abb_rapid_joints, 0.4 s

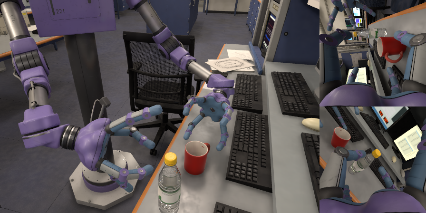R joints 41 -9 50 84 -73 31, 808 76 209, 40 87 -29, 91 -42 0, 62, tips 0 -41 178, 145 0 157, 0 41 178, -145 0 157. L joints 12 29 69 130 -70 -28, 692 326 135, 63 -75 -17, -62 -36 -70, 159, tips 0 89 179, 89 0 179, 0 -90 179, -89 0 179. Camera 1196 -50 621, -78 32 -54, 38 93 0
T_ROB_R: MoveAbsJ [40.7,-8.9,50.3,83.5,-72.5,31.3], vmax, fine, tool0;
T_ROB_R: g_MoveTo 62.3;
T_ROB_R: Set_thumb [0.0,-41.2,178.2];
T_ROB_R: Set_index [145.4,0.0,157.5];
T_ROB_R: Set_middle [0.0,40.7,178.3];
T_ROB_R: Set_ring [-145.4,0.0,157.5];
T_ROB_L: MoveAbsJ [12.1,29.4,68.6,130.5,-70.2,-27.6], vmax, fine, tool0;
T_ROB_L: g_MoveTo 159.4;
T_ROB_L: Set_thumb [0.0,89.4,178.8];
T_ROB_L: Set_index [89.3,-0.1,178.9];
T_ROB_L: Set_middle [-0.2,-89.6,178.7];
T_ROB_L: Set_ring [-89.5,0.0,178.9];

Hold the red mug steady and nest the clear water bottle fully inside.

T_ROB_R: MoveAbsJ [47.3,-11.5,36.5,83.1,-64.3,22.7], vmax, fine, tool0;
T_ROB_R: g_MoveTo 54.9;
T_ROB_R: Set_thumb [0.0,-38.4,178.3];
T_ROB_R: Set_index [146.0,0.0,157.6];
T_ROB_R: Set_middle [0.0,36.3,178.0];
T_ROB_R: Set_ring [-146.0,0.0,157.6];
T_ROB_L: MoveAbsJ [18.5,22.2,58.0,126.1,-71.3,-32.8], vmax, fine, tool0;
T_ROB_L: g_MoveTo 159.6;
T_ROB_L: Set_thumb [0.0,89.6,178.7];
T_ROB_L: Set_index [89.6,-0.1,178.9];
T_ROB_L: Set_middle [-0.2,-90.1,178.7];
T_ROB_L: Set_ring [-89.4,0.1,178.8];
